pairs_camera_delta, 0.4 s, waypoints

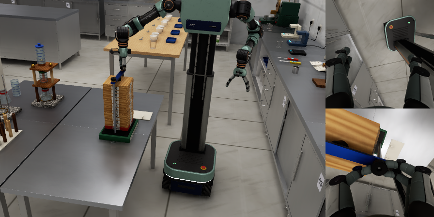R -249 -247 1975, -5 89 45, -22 -45 87, 20, tips 0 -22 129, 12 18 129, -12 13 130. L 525 -149 2186, -4 89 45, -89 -24 39, 126, tips 0 75 145, 12 -74 147, -12 -74 147. Base. Camera 1085, 4 -89 -45

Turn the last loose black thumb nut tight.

R: position x=+0 y=+0 z=+0 rotation rx=+0.6 ry=-6.1 rz=-3.2 grip=+9 thumb thumb_x=+0 thumb_y=-5 thumb_z=+0 index index_x=+0 index_y=+5 index_z=+0 middle middle_x=+0 middle_y=+5 middle_z=+1 | L: position x=+0 y=+0 z=+0 rotation rx=+0.1 ry=-0.4 rz=-0.2 | base forward=+0 left=+0 turn_left=+0.0
